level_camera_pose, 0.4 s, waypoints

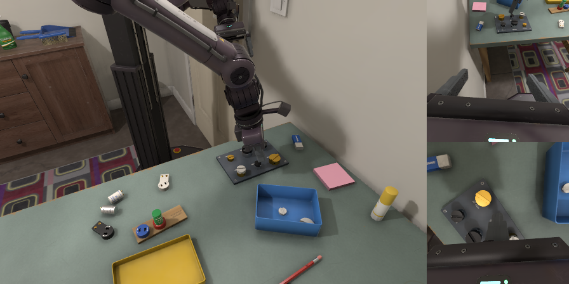R 108 499 529, 27 96 -3, -10 0 -99, 0. L 63 373 939, 19 66 -73, -97 4 -22, 110. Camera 548, -3 64 77, 100 5 0
R527625382527596497490500401000 L516593485519566427403504478110

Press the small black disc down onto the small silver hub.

R527627382527596497490499401001
